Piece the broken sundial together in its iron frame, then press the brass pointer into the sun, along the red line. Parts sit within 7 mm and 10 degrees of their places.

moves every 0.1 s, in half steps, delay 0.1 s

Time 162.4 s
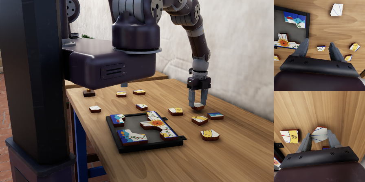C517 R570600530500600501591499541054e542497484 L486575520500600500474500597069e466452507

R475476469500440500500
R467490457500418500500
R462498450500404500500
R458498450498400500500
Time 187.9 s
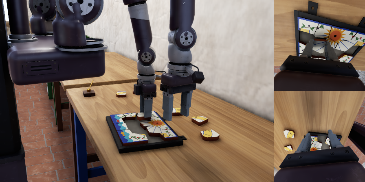C517 R531575429499600500417500444058e519449426 L511597487500600500530500404041e487475489

L498510502
L498510502
L498510502
L498510500
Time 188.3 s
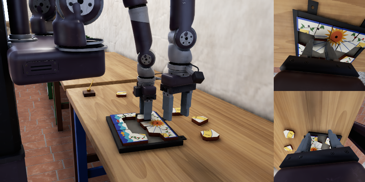C517 R531575429499600500417500444058e519449426 L511599487500600500529500404041e487477489

L498508500
L500502498
L502500498
L500498498
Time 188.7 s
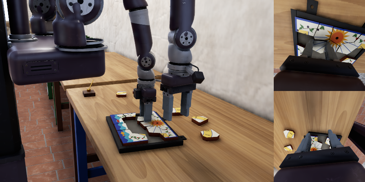C517 R531575429499600500417500444058e519449426 L511601487500600500529500404041e488478489

hold
hold
hold
L498498502500500500510
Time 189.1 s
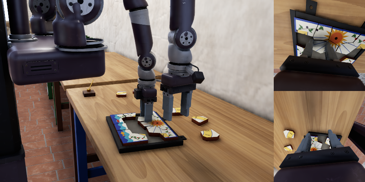C517 R531575429499600500417500444058e519449426 L511601487500600500529500404046e488478489

L498498502500500500503
hold
hold
hold
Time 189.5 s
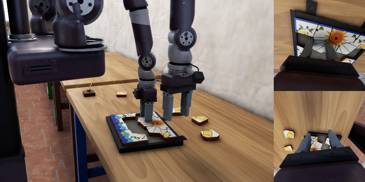C517 R531575429499600500417500444058e519449426 L511601487500600500529500404044e488478489

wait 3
R499504518500494500514 L498486500
R501510539500488500500 L497476504
R506518570500476498500 L491480517500490498500
R511524597500468498500 L482490533500474500500
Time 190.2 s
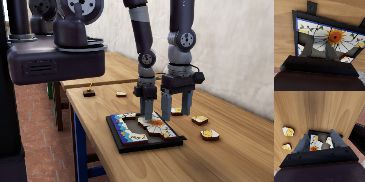C517 R532578439500600500424500434072e520452432 L510598489501600500534500406044e487475490

R514528614500462500500 L469486561500452500500
R513530618500460500500 L458476586500434500500
R512532622502458498500 L451464599500424500500
R510532622502458498500 L447456602500418500500
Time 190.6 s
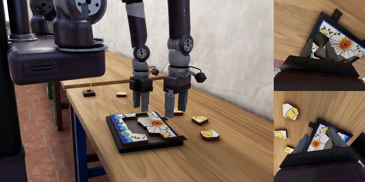C517 R535584461500600499443499418072e518460449 L503593504501600500569499427044e483469502

R513532620502458498500 L449452602500418500500
R513532618504458499500 L449452602500418502500
R513532618504458501500 L448452604502418502500
R515532619502458500500 L449452602502418502500
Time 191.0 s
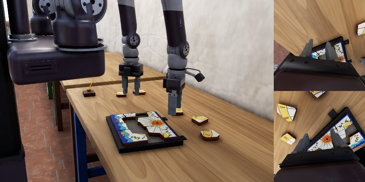C517 R538591486500600500471500404072e516472463 L493584526501600499598499478044e474459518

R515532621502458498500 L455456593502424502500
R515532621504460499500 L461462582500434502500
R512530610504462499500 L471472560502452502500
R511524594502468498500 L481482535502470502500
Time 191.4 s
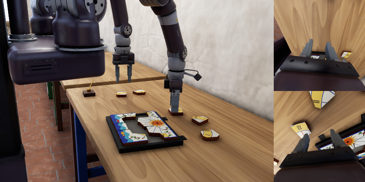C517 R541598513500600500502500400072e513488474 L484576544501600500596500527044e465453529

R510518567502476498500 L491490517502486500500
R507512538502486498500 L497494504
R503514517
R501516504502498500500
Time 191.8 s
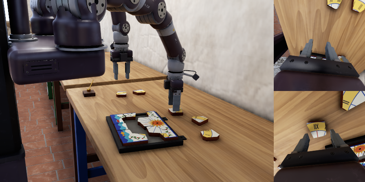C517 R542601521500600500511500401072e511500477 L484575546501600500595499531044e463453530

R500516500
R500512498
R498508498
hold
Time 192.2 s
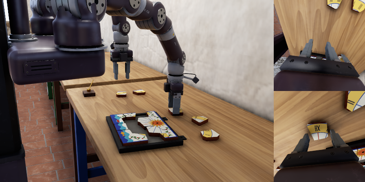C517 R542604521500600500511500401072e511503476 L484575546501600500595499531044e463453530

hold
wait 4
R501498494 L501498496
L501498494
hold
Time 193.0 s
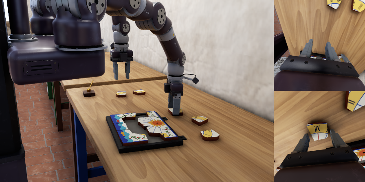C517 R542605520500600500511500401072e511503476 L484575545501600500595499531044e464453529

hold
hold
R498498498502500500469
hold
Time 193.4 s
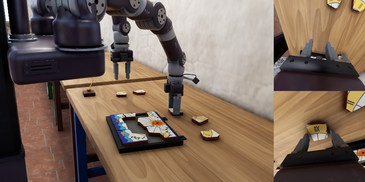C517 R542605520500600501511501401070e511503476 L484575545501600500595499531044e464453529

hold
hold
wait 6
R498480498 L498506510500488500529
R498462498500502498500 L495518526500472500500
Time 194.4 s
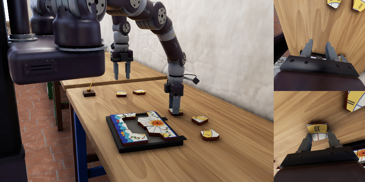C517 R542603520500600501511501401054e511502476 L484576546501600500594500534058e464453530

R493458493500514500500 L491532547500448500500
R485464483498530500500 L486544565500430500500
R477470471498554500500 L486552577502418500500
R468476462500576500500 L485556581502412500500
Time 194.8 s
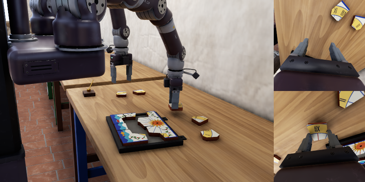C517 R541597519501600501496501400054e510491476 L482583557500600499575500566073e463462540

R462486452500590502500 L485556581502412500500
R458492450500596502500 L485554581502412500500
R458498450500598502500 L488550575502420500500
R460498452500598500500 L490544565502430500500
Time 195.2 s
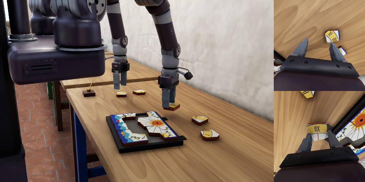C517 R533595510501600501436502423054e508481474 L479595574500600499521501598073e461476551

R460498452500598500500 L492530545502450500500
R460498452500596502500 L495518526502468498500
R460498450500596502500 L498514512
R458498450500596502500 L498518502502496500500
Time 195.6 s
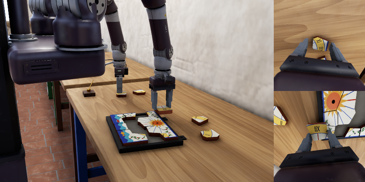C517 R524595499501600501400501492054e506475472 L478602583501600500489500599073e459483555

R455498447500596500500 L498516498
R450498442500596500500 L500510498
R436498425500594502500 L500504498
R428496414500590502500 L499502496
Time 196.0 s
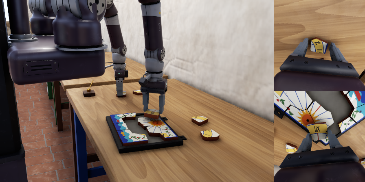C517 R513595487501600501418500557054e502471470 L478605583500600500488500599073e460486556

R437496421500584500500 L499500496
R452498442500576500500
R472498464498554502500
R485498481500532502500
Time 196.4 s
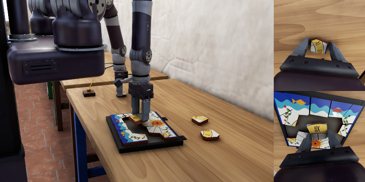C517 R503595474501600501458500591054e499468468 L478605583500600500489500599073e460486556

R494504491500516500500
R497508495
R500508498
R500504500e485510469
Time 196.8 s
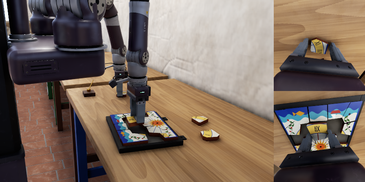C517 R502596473501600501465500593054e498470467 L478605583500600500489500599073e460486556

R498502498
R498502498e483508469
Re483506469
Re484506467
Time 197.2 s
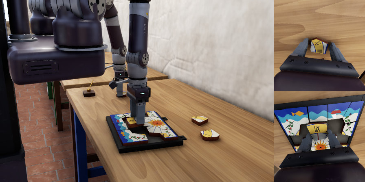C517 R502597473501600501464500593054e498470467 L478605583500600500489500599073e460486556

Re484506467
Re484506467
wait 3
R498500498
R498504498
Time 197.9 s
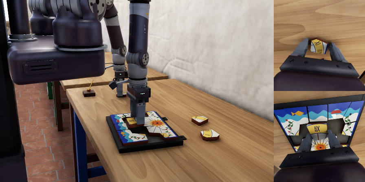C517 R502597474501600501464500593054e498470467 L478605583500600500489500599073e460486556

R500508498
R500510498 L498496498
R498510498
R498510498
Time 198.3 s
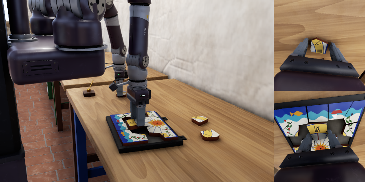C517 R502600474501600501464500593054e498473468 L478605583500600500489500599073e460486556

R498510498
R498508500
hold
R498500500
